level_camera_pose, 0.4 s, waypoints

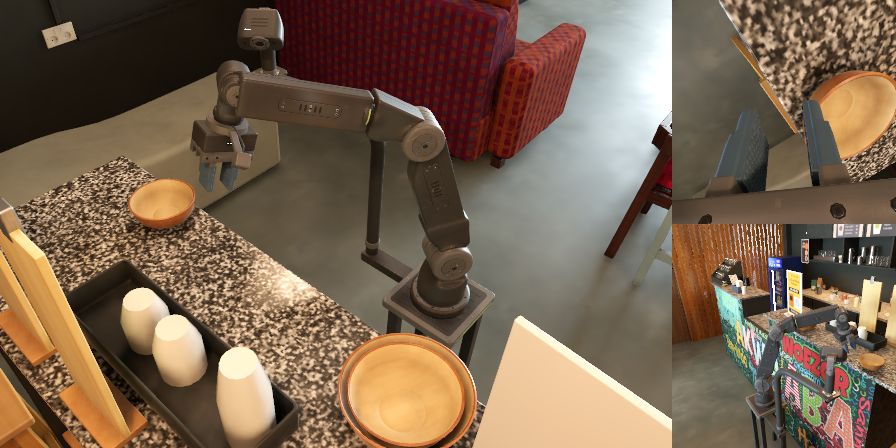R -211 613 804, -26 95 -17, -80 -31 -52, 29. Camera 705, 0 67 75, 100 0 0
R447653451474595483420469448029

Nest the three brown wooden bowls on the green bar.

R435655462473595482421468448029
